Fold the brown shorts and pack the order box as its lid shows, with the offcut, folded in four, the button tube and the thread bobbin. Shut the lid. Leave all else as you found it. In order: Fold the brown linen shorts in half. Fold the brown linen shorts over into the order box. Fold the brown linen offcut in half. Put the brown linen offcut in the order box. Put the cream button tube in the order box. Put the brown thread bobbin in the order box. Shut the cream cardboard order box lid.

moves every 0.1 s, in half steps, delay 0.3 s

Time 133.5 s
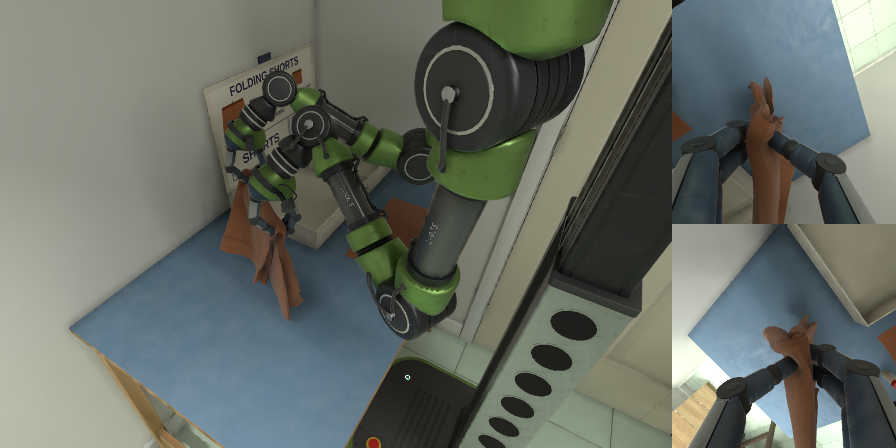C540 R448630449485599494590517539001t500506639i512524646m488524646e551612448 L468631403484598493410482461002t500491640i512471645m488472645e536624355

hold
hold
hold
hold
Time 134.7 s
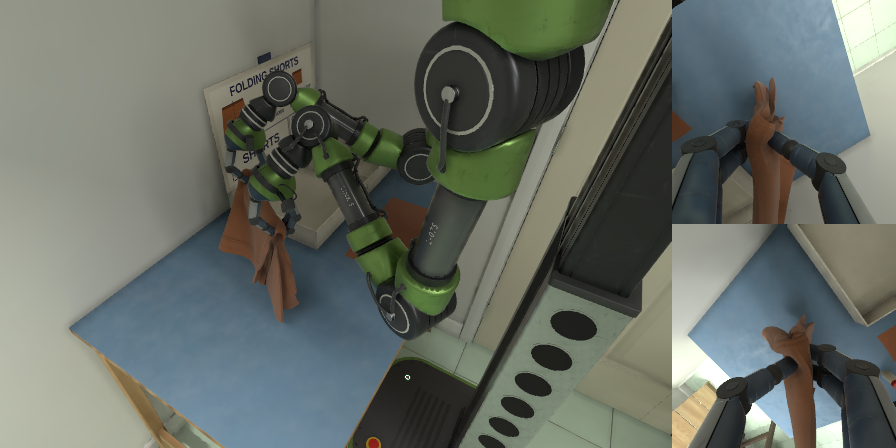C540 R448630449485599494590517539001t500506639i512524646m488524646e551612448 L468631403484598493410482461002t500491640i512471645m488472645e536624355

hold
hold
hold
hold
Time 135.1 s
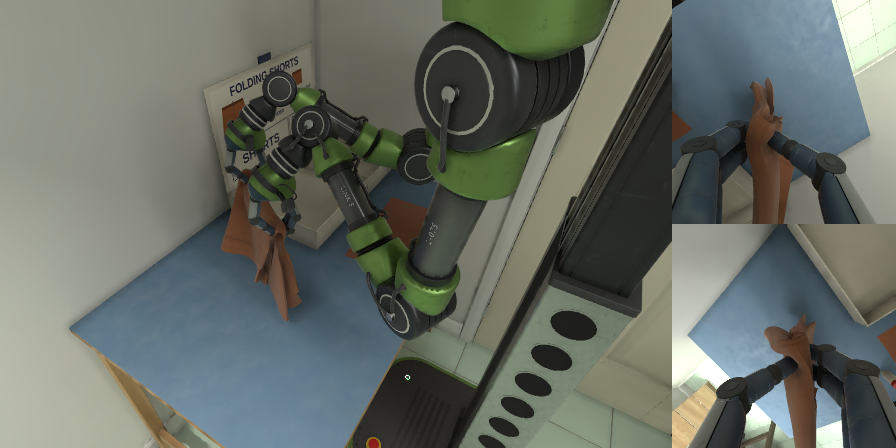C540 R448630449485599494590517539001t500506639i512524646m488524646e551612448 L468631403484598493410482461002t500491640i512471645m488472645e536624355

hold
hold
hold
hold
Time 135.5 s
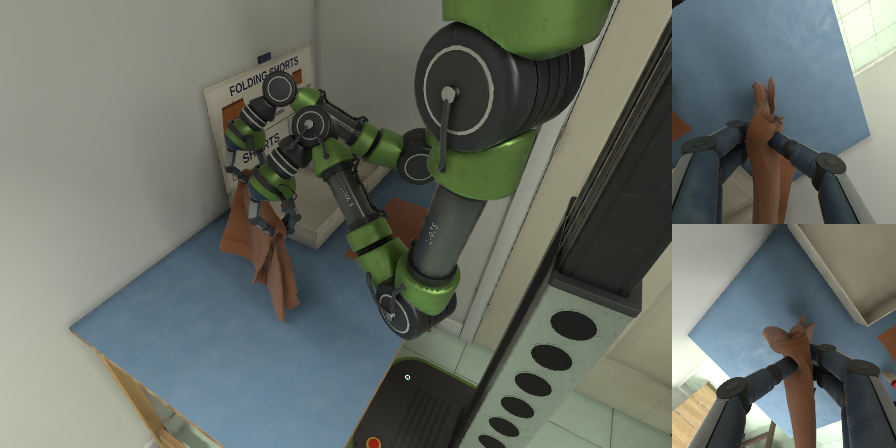C540 R448630449485599494590517539001t500506639i512524646m488524646e551612448 L468631403484598493410482461002t500491640i512471645m488472645e536624355

hold
hold
hold
hold
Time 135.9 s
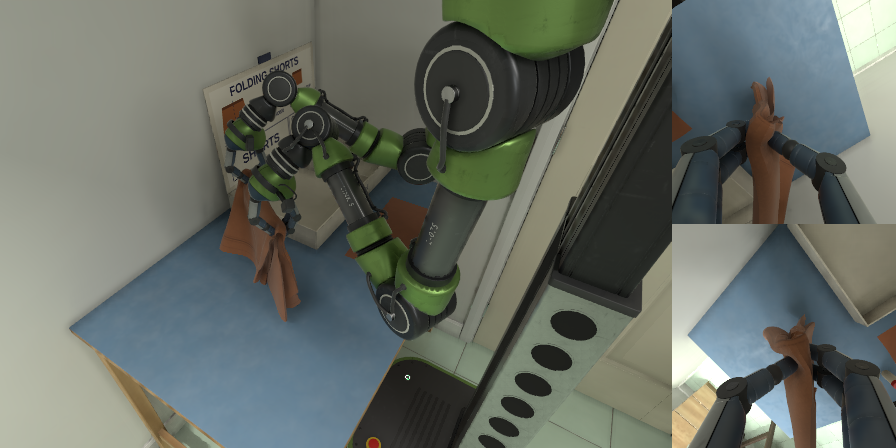C540 R448630449485599494590517539001t500506639i512524646m488524646e551612448 L468631403484598493410482461002t500491640i512471645m488472645e536624355

hold
hold
hold
hold
hold
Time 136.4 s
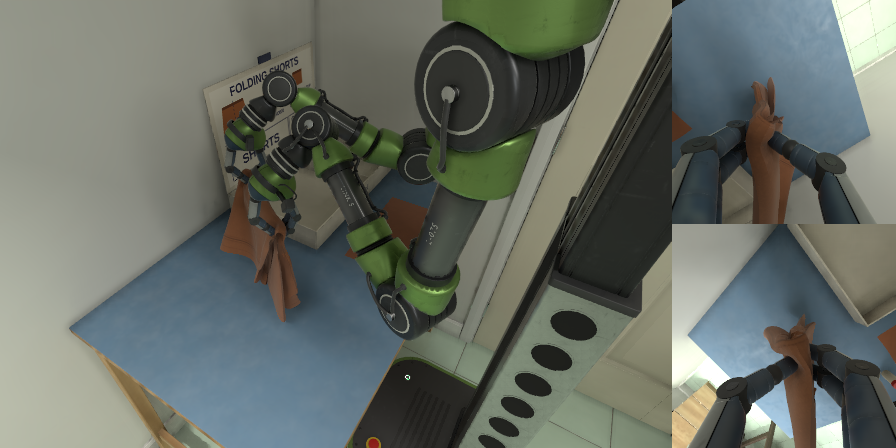C540 R448630449485599494590517539001t500506639i512524646m488524646e551612448 L468631403484598493410482461002t500491640i512471645m488472645e536624355

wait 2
R505490511500504503500 L499490508498504501500
R506480522498508504500 L493482518500508503500
R508472534496512505500 L488474528498512504500
R508468541496514505500 L488470534498514504500
R511468549498516507500 L487466539498516507500
R512466553499516506500 L486464545498516507500
R514464559499518506500 L484464549498518507500
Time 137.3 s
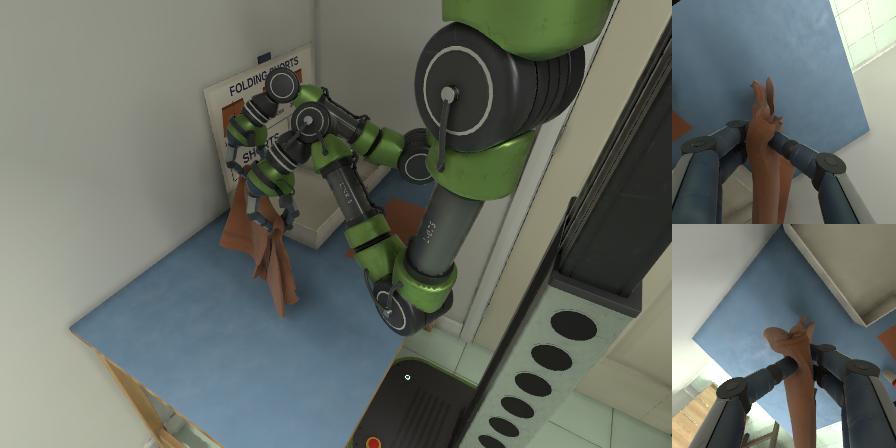C540 R448628452482598493592519535001t500506639i512524646m488524646e552612450 L466628406482598493408481465002t500491640i512471645m488472645e534624358

R514464564498518507500 L483464555499518506500
R516464570499520508500 L482466560500520507500
R517466574499522508500 L483468565499522508500
R520470579499524508500 L482470570499524508500
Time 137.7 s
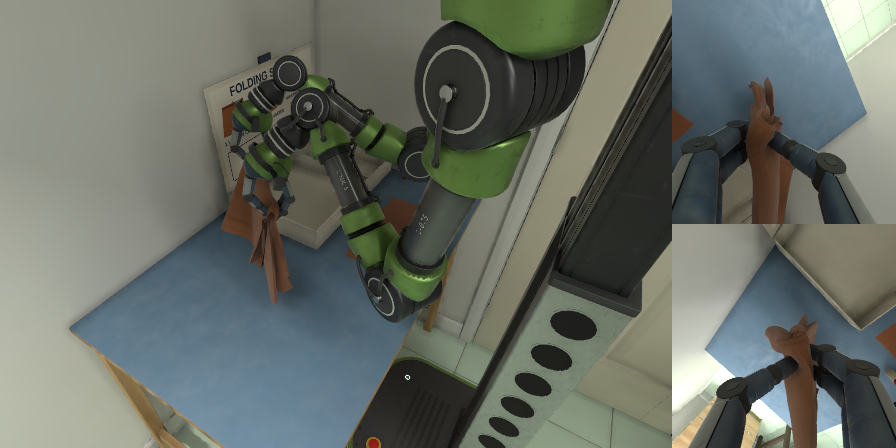C540 R450622462478597494594522526001t500506639i512524646m488524646e553612453 L463622414478597493406477474002t500491640i512471645m488472645e530623365

R522474581499524508500 L481472576499524508500
R524478587500524507500 L480476581500524510500
R524480591500526507500 L482480587501526509500
R527482599500528507500 L483484596501528509500
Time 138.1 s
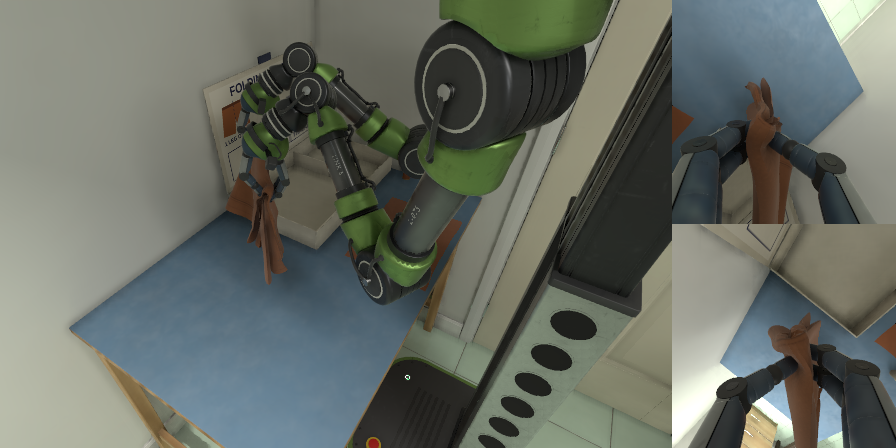C540 R452617474473596496595527514001t500506639i512524646m488524646e555613457 L460617425473596496405473486002t500491640i512472645m488472645e527621372

R531484604501528509500 L483484602501528509500
R533484610501530509500 L483486609501530509500
R534486611501530509500 L485486615501530509500
R534488611501530509500 L486488617501530509500
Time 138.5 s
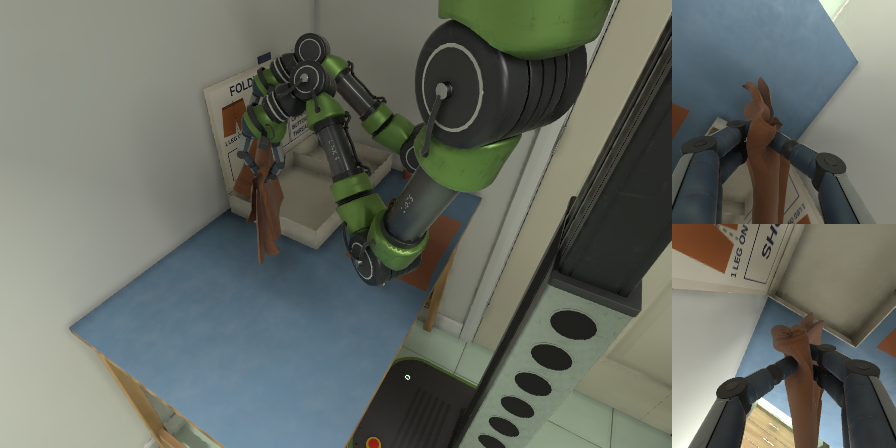C540 R456614490469595500595531500001t500506639i512524646m488524646e558613461 L456615440469595500405469500002t500491640i512472645m488472645e524618380

R534490608503528508500 L486490617503528508500
R534492604503526508500 L488492613503528508500
R531494601503526508500 L488494610503526508500
R529496595502524506500 L489498604503524508500
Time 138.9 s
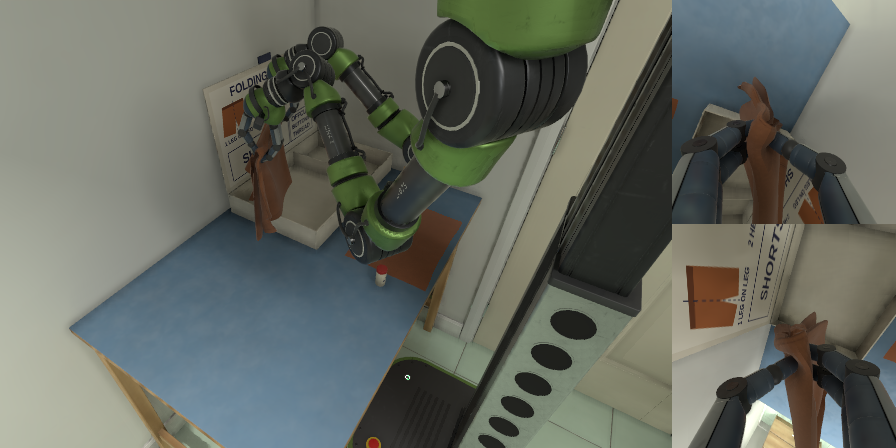C540 R462612509465593506592536484001t500506639i512524646m488524646e560613466 L454613460464593505408464516002t500491640i512472645m488472645e521613389

R528500589502522506500 L491500600505522506500
R526504583504520505500 L491504593504520505500m500519494
R524506577504520505500 L493506589504520505500
R523508572504518505500 L492508585504518505500
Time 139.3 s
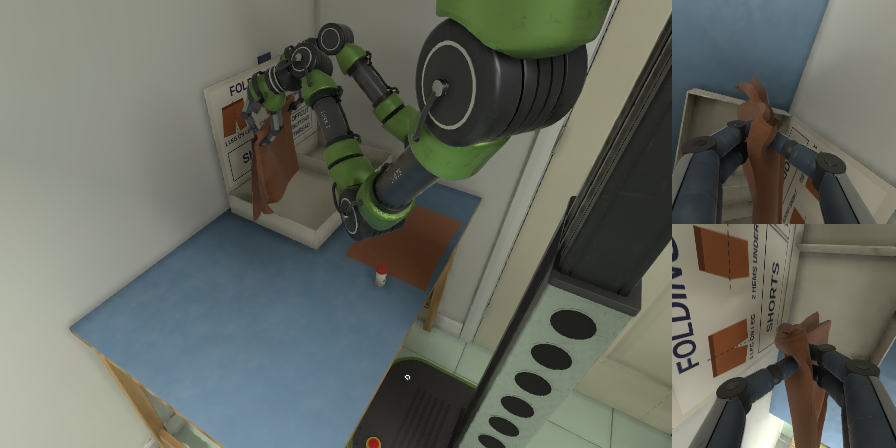C540 R467612526462592512587540471001t500506639i512524646m488524646e562613470 L452612479462592511413460529002t500491640i512472645m488472645e519607398

R521508569504518505500 L494510581504518505500
R520510565504516505500 L495512575504516505500
R519512560502514503500 L496514570502516503500
R517512554502512503500 L497514564504514502500
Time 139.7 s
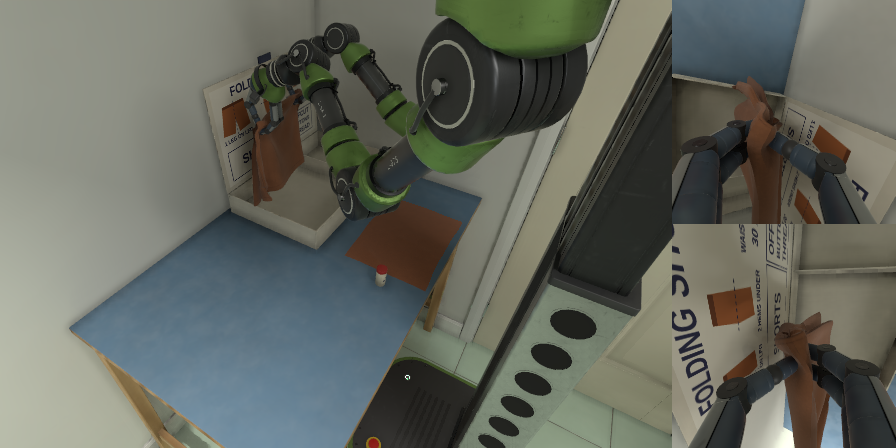C540 R471613540462591517583542463001t500506639i512524646m488524646e564612473 L450614494461591517417458537002t500491640i512472645m488472645e517602405

R515512548502512503500 L498512558504512502500
R513512542502510503500 L499512550502510503500
R511510536501510502500 L499510543502508503500
R509506523501506502500 L500506527
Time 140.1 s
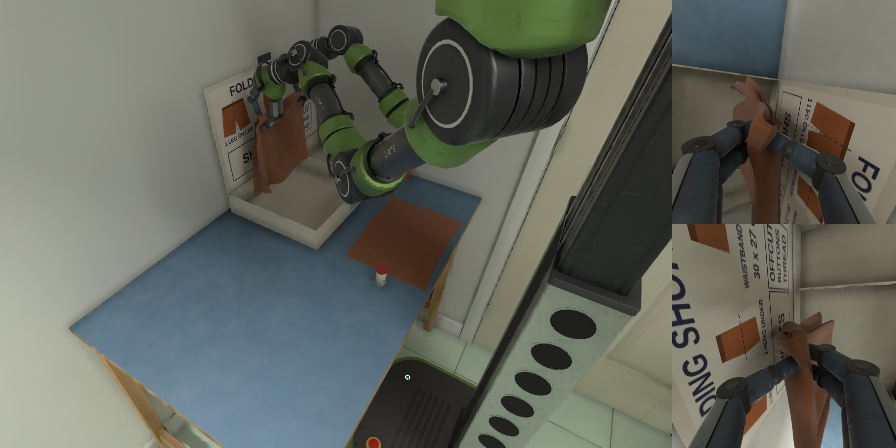C540 R474616550461590522579544457001t500506639i512524646m488524646e565612476 L450616507461590521422456544002t500491640i512472645m488472645e516597410

R505502511
hold
hold
hold
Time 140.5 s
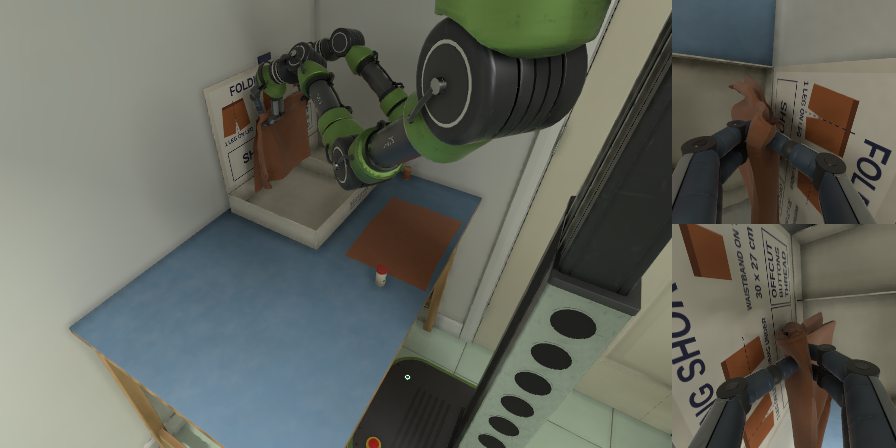C540 R475618556462589524576545453001t500506639i512524646m488524646e565611477 L449618514461589523424455547002t500491640i512472645m488472645e516593414

hold
hold
R501494494 L500496493
hold
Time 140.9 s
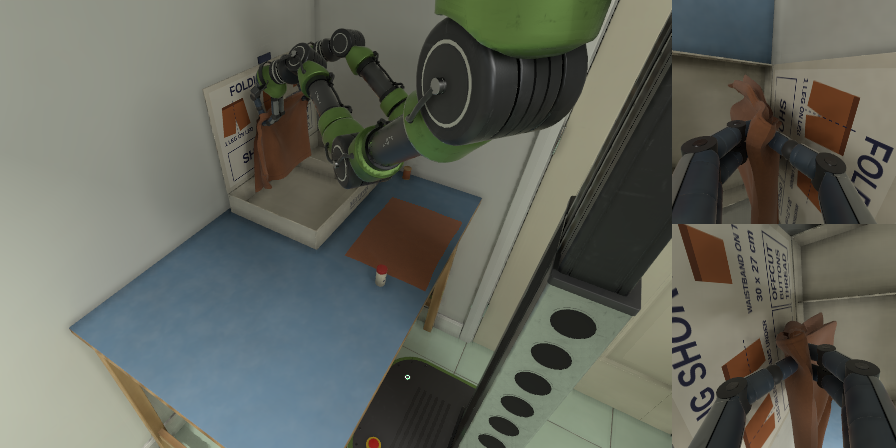C540 R475618557461589524576546453001t500506639i512524646m488524646e565611477 L449618514461589524424454547002t500491640i512472645m488472645e516593413

hold
hold
hold
hold
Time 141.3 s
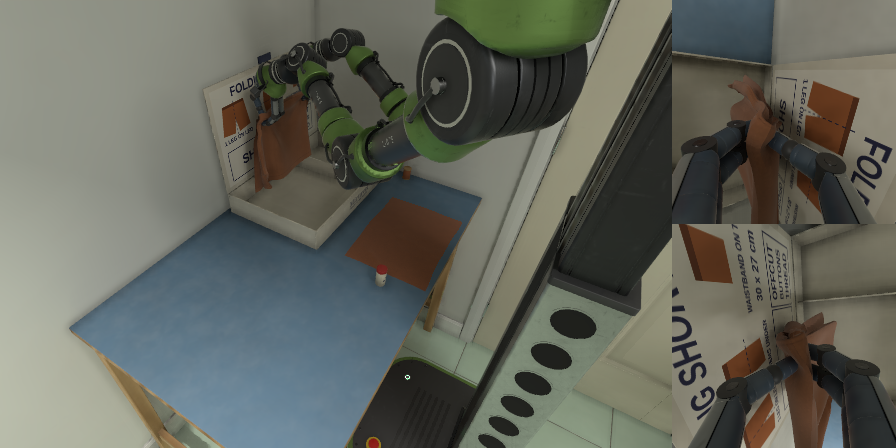C540 R475618556461589524576546453001t500506639i512524646m488524646e565611477 L449618514461589524424454547002t500491640i512472645m488472645e516594413

hold
hold
hold
hold
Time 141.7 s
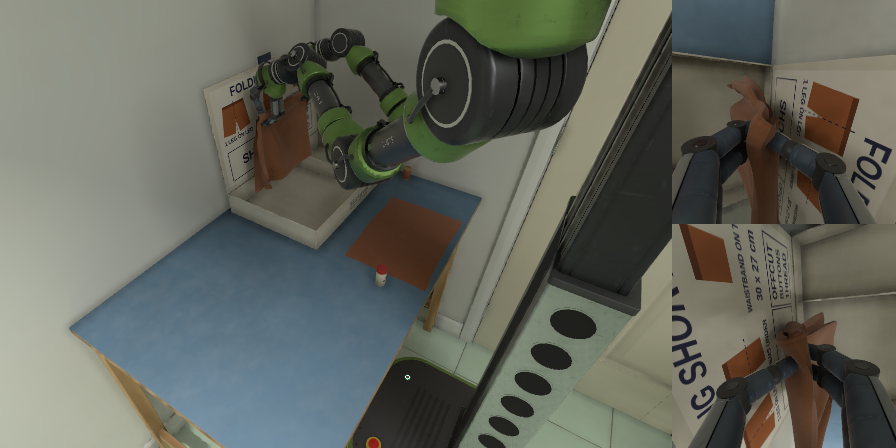C540 R475618556461589524576546453001t500506639i512524646m488524646e565611477 L449618514461589524424455547002t500491640i512472645m488472645e516594413

hold
hold
hold
R500498497 L500498497
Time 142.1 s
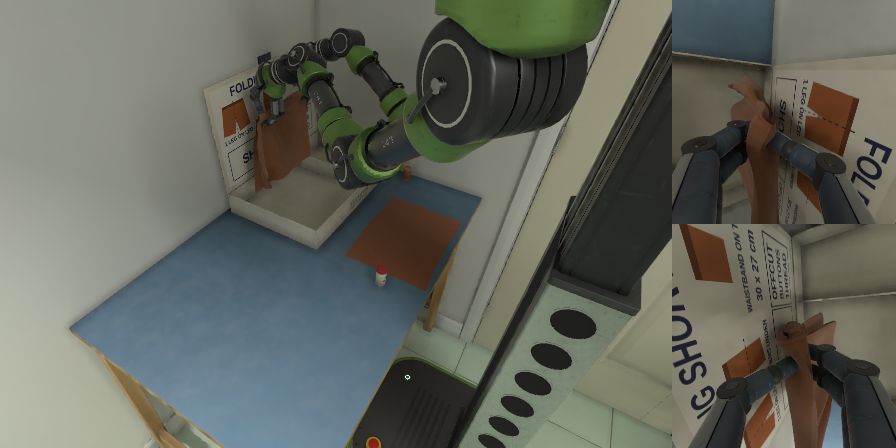C540 R475618556461589524576546453001t500506639i512524646m488524646e565611477 L449618514461589524424454547002t500491640i512472645m488472645e516594413

R494504502 L493504500
R486514505501500502500 L486514505501502502500
R478524511502500503500 L479524508502502503500
R475532513 L474532512
